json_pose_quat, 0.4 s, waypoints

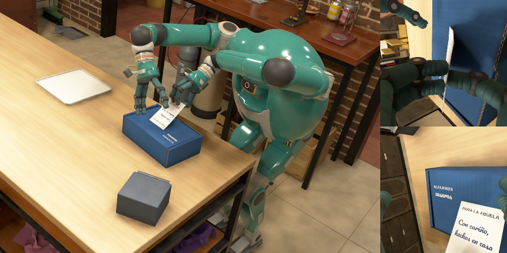R 650 2 962, 15 61 -78, 4 -79 -61, 123, tips 0 -70 146, 12 69 147, -12 70 146. L 542 -15 935, 82 3 -58, -58 -3 -82, 0, tips 0 11 127, 12 -3 128, -12 -5 129. Base. Camera 1459 955 1716, -61 -58 -54, -75 64 15
{"right": {"position": [0.650, 0.002, 0.962], "rotation": [0.326, -0.942, 0.006, -0.079], "gripper": 0.123, "thumb": [0.000, -0.070, 0.146], "index": [0.012, 0.069, 0.147], "middle": [-0.012, 0.070, 0.146]}, "left": {"position": [0.542, -0.015, 0.935], "rotation": [0.330, -0.644, 0.612, -0.320], "gripper": 0.000, "thumb": [0.000, 0.011, 0.127], "index": [0.012, -0.003, 0.128], "middle": [-0.012, -0.005, 0.129]}, "base": [0.000, 0.000, 0.000]}

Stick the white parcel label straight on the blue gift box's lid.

{"right": {"position": [0.652, 0.004, 0.967], "rotation": [0.296, -0.955, -0.029, -0.021], "middle": [-0.012, 0.070, 0.147]}, "left": {"position": [0.578, -0.014, 0.960], "rotation": [0.329, -0.643, 0.612, -0.321], "thumb": [0.000, 0.007, 0.126], "index": [0.012, 0.001, 0.128], "middle": [-0.012, 0.000, 0.128]}}
